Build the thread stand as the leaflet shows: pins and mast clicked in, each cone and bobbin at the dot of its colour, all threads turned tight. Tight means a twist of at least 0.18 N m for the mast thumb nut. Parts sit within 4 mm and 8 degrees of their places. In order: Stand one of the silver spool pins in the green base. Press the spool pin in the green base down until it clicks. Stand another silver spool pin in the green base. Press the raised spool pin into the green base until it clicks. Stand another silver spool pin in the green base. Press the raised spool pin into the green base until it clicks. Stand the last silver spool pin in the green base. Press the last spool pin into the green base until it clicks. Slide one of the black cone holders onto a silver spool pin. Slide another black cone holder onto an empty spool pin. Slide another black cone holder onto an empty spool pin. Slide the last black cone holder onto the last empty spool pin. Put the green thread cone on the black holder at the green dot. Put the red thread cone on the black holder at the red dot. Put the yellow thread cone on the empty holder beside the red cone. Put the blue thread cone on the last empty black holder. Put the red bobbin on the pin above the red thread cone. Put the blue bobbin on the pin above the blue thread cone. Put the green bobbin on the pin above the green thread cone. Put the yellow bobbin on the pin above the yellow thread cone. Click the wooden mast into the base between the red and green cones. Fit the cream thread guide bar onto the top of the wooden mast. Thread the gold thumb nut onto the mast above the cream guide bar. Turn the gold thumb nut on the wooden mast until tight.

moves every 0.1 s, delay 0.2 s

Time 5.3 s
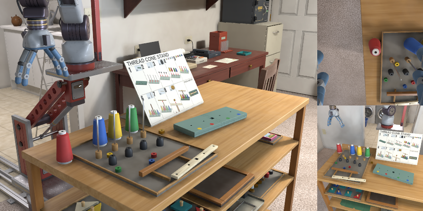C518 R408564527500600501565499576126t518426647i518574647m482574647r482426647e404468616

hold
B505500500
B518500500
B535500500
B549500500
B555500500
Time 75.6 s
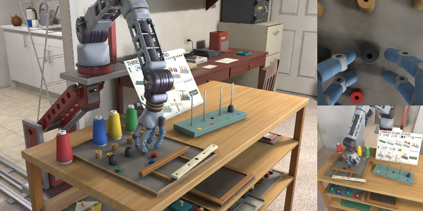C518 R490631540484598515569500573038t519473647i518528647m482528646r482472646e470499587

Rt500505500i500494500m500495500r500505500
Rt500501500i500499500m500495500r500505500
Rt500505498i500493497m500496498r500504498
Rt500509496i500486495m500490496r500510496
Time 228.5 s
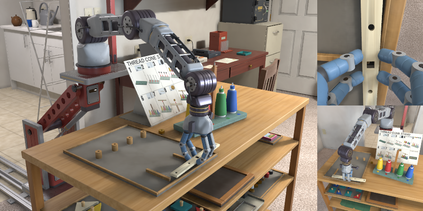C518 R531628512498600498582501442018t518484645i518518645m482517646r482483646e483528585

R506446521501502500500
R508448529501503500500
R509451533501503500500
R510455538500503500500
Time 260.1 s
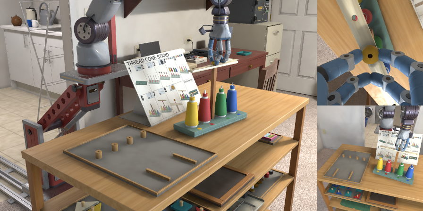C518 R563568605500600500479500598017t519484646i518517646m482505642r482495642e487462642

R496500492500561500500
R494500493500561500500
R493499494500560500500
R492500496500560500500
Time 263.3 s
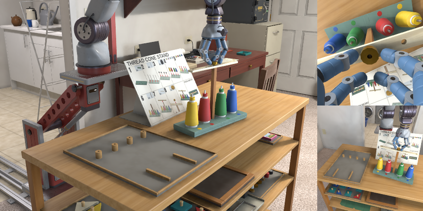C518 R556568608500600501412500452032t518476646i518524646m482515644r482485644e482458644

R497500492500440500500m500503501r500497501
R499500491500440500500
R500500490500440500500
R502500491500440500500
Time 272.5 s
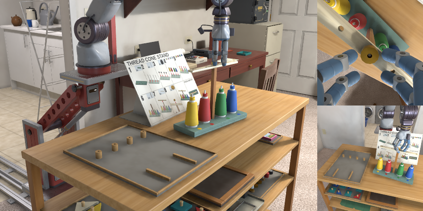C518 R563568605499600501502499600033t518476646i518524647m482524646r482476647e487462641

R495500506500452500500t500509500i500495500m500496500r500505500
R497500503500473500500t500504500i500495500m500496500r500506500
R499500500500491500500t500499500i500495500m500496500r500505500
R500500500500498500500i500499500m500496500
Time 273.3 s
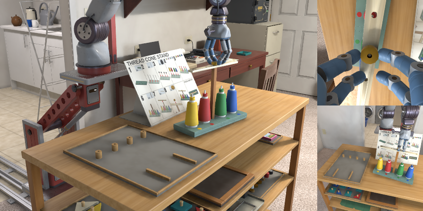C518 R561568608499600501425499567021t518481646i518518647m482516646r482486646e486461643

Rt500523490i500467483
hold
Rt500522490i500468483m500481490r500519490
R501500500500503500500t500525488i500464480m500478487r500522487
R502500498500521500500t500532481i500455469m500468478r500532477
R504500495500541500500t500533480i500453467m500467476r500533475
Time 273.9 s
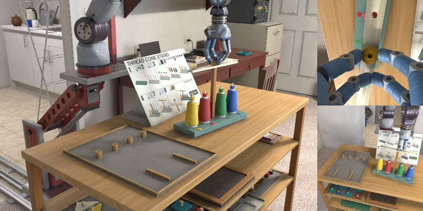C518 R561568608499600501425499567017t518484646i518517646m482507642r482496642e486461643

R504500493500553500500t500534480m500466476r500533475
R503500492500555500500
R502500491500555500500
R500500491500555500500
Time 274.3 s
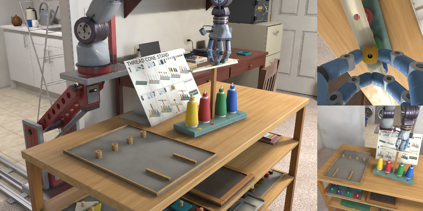C518 R562568606500600501472499596016t518484646i518517646m482506642r482497642e487462642

R498499492500556500500
R497499493499556500500
R496500493500555500500
R494500494500555500500
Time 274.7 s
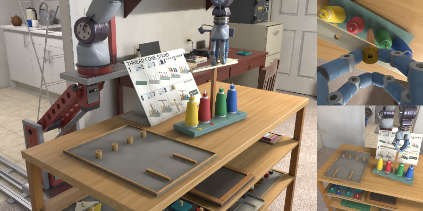C518 R562569603500600501538500593016t518484646i518517646m482506642r482497642e487463640

R493499495500556500500
R493499497500556500500
R492500498500555500500
R493500499500552500500
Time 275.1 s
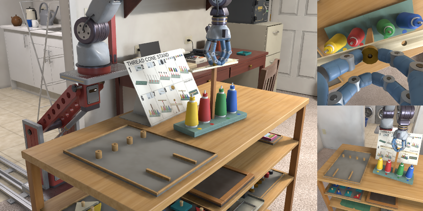C518 R560569600499600500595501531016t518484646i518517646m482506642r482497642e486462640

R495499500500534500500
R498499500500515500500
hold
hold
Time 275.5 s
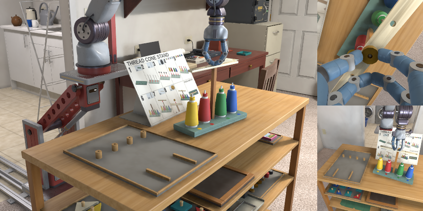C518 R557569600499600501597501474016t517484646i518517646m482506642r482497642e484461640

R499499500500513500500
R497500501500527500500
R496499502500534500500
R496499502500533500500
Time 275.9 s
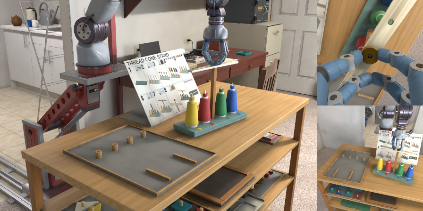C518 R557569600499600501593501463016t517484646i518516646m482506642r482497642e484461640

R497499501500522500500
hold
hold
hold
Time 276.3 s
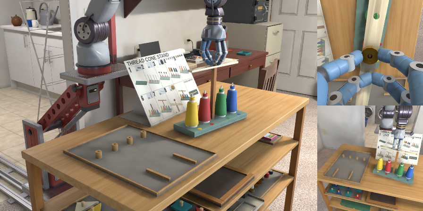C518 R555568601499600501574501433016t517484646i518517646m482506642r482497642e483460640

R500500500500503500500t502534480i499453468
R500500500500504500500i498453468
Ri498453468
Ri498453468
Ri498453468
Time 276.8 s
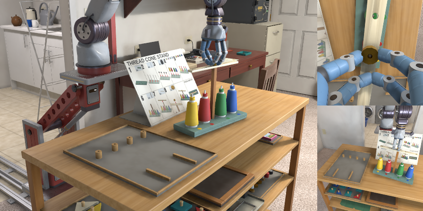C518 R555569601499600501573501431016t517484646i518517646m482506642r482497642e483460640

Ri498453468
Ri498453468
R500499499500503500500i498453468
R500499500500505500500i498453468
R500500500500505500500i498453467
Ri497453468
Ri497453468
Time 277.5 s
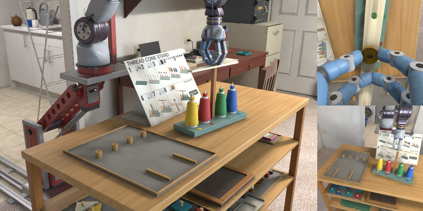C518 R555568601499600501571501429016t517484646i518517646m482506642r482497642e483460640

Ri497453468
Ri497453468
Ri497453468
R500499499500503500500i497453468
R500499500500504500500i497453468
Rt503534479i497453467
Ri496453468
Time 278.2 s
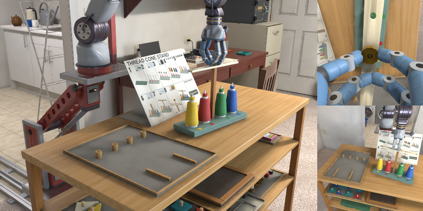C518 R555568601499600501569501428016t517484646i518516646m482506642r482497642e483460641

R500500499i496453468
Ri496453468
Ri496453468
Rt500519492i497473488m500481490r500518490
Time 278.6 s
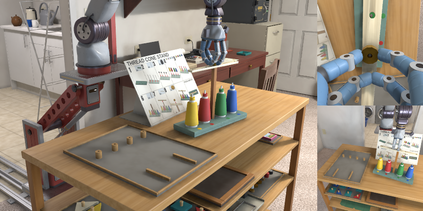C518 R555568602499600500568501426016t518484646i518517646m482506642r482497642e483460641

Rt499500500i500499500m500499500r500501500
Rt500499500i500501500m500501500r500499500
R500500500
Rt501501499r500500499
Rt501500499i500500499m500500499
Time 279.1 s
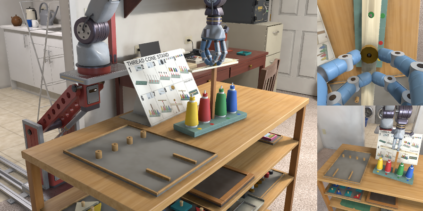C518 R555568601499600501567501426022t518481647i518519647m482509643r482495643e483459640

Rt500497499i500504499m500504500r500496500
Rt500492500i500509500m500513503r500485503
Rt500489500i500510500m500516503r500481503
Rt500494500i500506500m500513502r500484503
Rt500499500i500502500m500508501r500490501
Rr500495501
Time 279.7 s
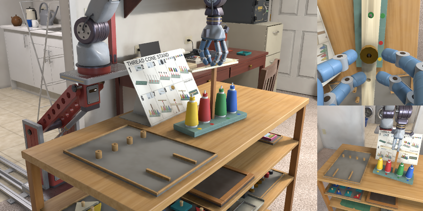C518 R555568601499600501567501426037t518473646i518526646m482519645r482483645e483460640

R500497500m500503501r500497501
R500490500
R500480500
R500471500
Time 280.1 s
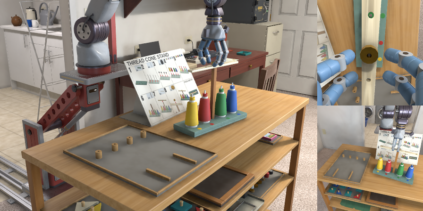C518 R555568601499600501567501426040t518472646i518528646m482527646r482473646e482459641

R497469502
R491472505
R482477510
R472481515
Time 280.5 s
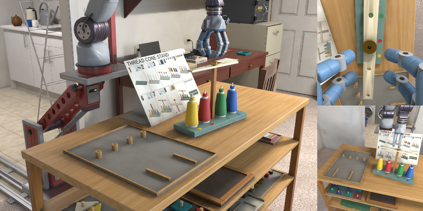C518 R554558602499600501567501426040t518472646i518528646m482528647r482472647e479456642

R468485516
R471487514
R479491510
R487494507
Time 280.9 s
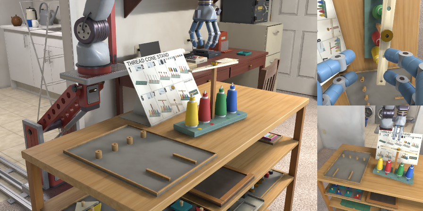C518 R545550607499600500567501426040t518472646i518528646m482528647r482472647e469449648

R493497504
R497498502
hold
hold
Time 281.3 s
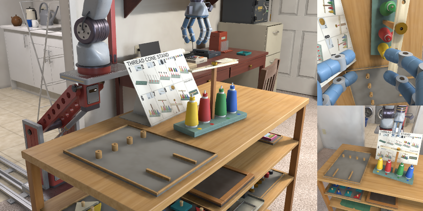C518 R539547610499600500567501426040t518472646i518528646m482528647r482472647e463446651

hold
hold
hold
hold
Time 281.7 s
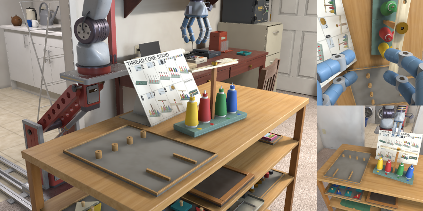C518 R539547610499600501567501426040t518472646i518528646m482528647r482472647e463446651

hold
hold
hold
hold
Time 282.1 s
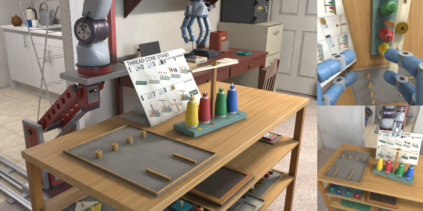C518 R539547610499600501567501426040t518472646i518528646m482528647r482472647e463446651

done
